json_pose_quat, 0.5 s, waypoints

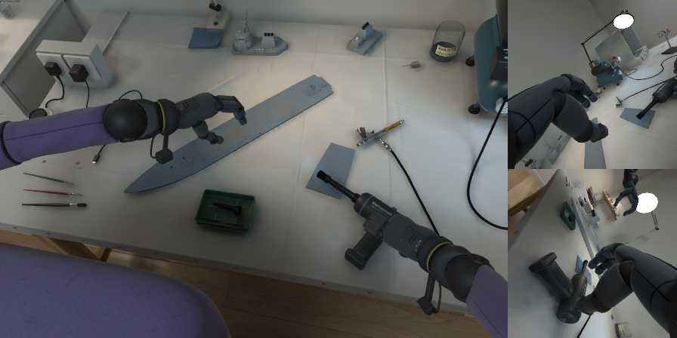R 476 -416 110, 51 7 -86, 39 87 30, 56, tips 17 4 105, 26 76 107, 7 76 107. L 581 -80 258, 24 -41 -88, -63 62 -46, 44, tips 17 -10 106, 26 -70 107, 7 -70 107. Camera 93 -313 896, 52 21 -83, 22 -97 -11
{"right": {"position": [0.476, -0.416, 0.110], "rotation": [0.250, 0.234, 0.934, 0.098], "gripper": 0.056, "thumb": [0.017, 0.004, 0.105], "index": [0.026, 0.076, 0.107], "middle": [0.007, 0.076, 0.107]}, "left": {"position": [0.581, -0.080, 0.258], "rotation": [0.037, -0.360, 0.900, -0.243], "gripper": 0.044, "thumb": [0.017, -0.010, 0.106], "index": [0.026, -0.070, 0.107], "middle": [0.007, -0.070, 0.107]}}

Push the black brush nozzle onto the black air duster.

{"done": true}
